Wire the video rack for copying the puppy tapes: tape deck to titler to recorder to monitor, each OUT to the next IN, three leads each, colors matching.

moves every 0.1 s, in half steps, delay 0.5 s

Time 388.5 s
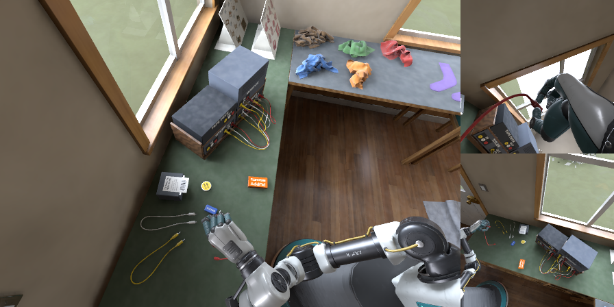C561 R495657286482559579425440528001t517535606i520558608m506545563r490543556l478542551e570701256

R553596546492504488500
R545602538492500488500t503515492
R535610529488496488500
R527614521484494487500t503513494i501486491
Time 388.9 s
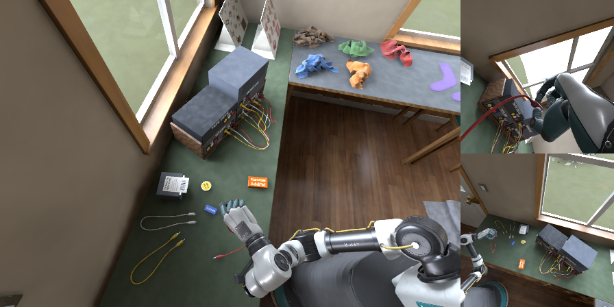C561 R508672298500565576424450543001t517536606i520558608m506545563r490543556l478542551e575708270

R521616517482494485500t503508496i500490494m500500499
R518616513482496485500t503507497i500491495
R514618510480500485500t502509496
R510618506480502485500t501511495i502490494
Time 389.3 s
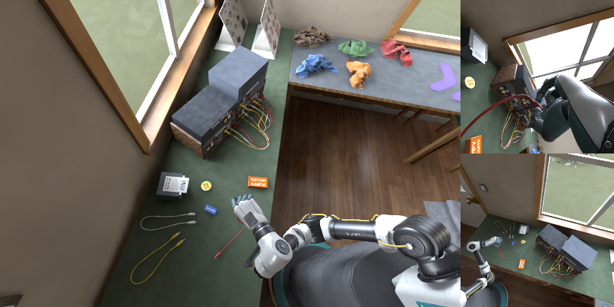C561 R518692307507569572422459547001t517536606i520558608m506545563r490543556l478542551e588715286

R510618508481506483500t501513493i503489493
R512618510483510483500t501514492i503487492
R517616519487512484500t501515491i501486490
R521612527489512484500i499485490m500500501
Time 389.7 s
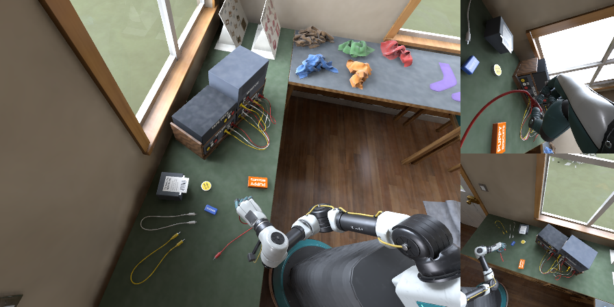C561 R522715311511575565417472548002t519534607i518557608m506545562r490543556l478542551e601718297

R525598531490510486500
R523580529492508490500t503516491
R517556521494504494500
R514538514494502496500t502514492i503487492
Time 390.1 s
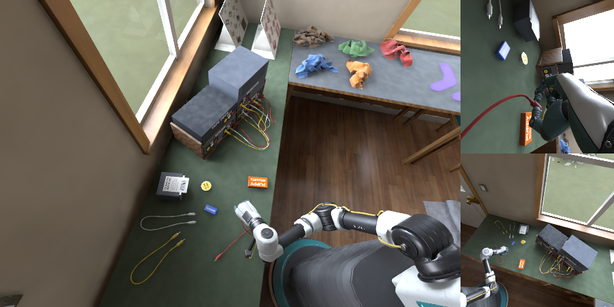C561 R524738312523581554417487555001t517536606i521558608m506545562r490543556l478542551e607719299

R506518506t501510495i502491495m500500499
Rt500508496i501493496
hold
hold
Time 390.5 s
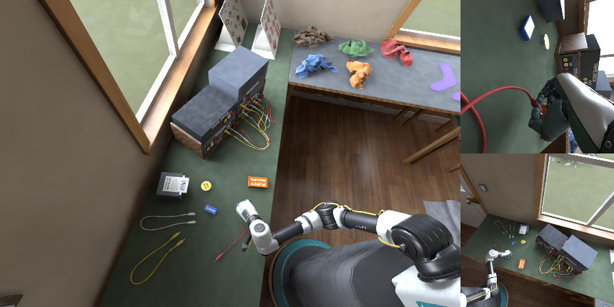C561 R529757318534581547420498560001t518535607i518557608m506545563r490543556l478542551e610719300

R502496498
Rt500506497i501495497
Rt500502499i500498499
Rt500499500i500501500
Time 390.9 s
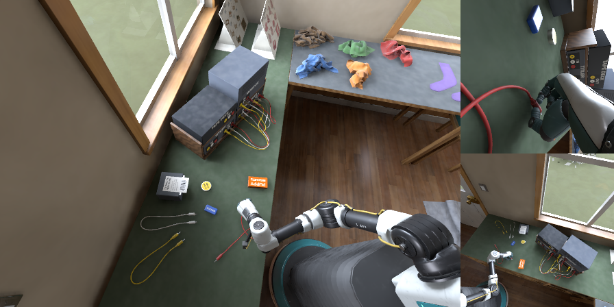C561 R530761319535582545421500561002t518534607i518557608m506545562r490543556l478542551e611719301

Rt500496500i499503500
Rt500494502i499505500
Rt500494500i499508500m500499505r500498504l501498504
Rt500497499m500499506r500499503l500499503
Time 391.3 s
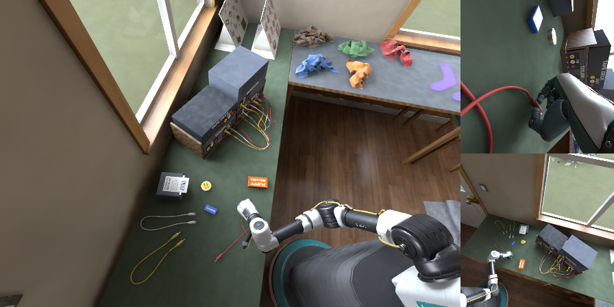C561 R530761319535582545421500561002t518534607i518557608m506545562r490543556l478542551e611719302

Rm500500506r500498507l501498506
Rm500500506r500499504l500499503
Rm500500505r500500504l500500503
Rm500499505r500500502l500500502
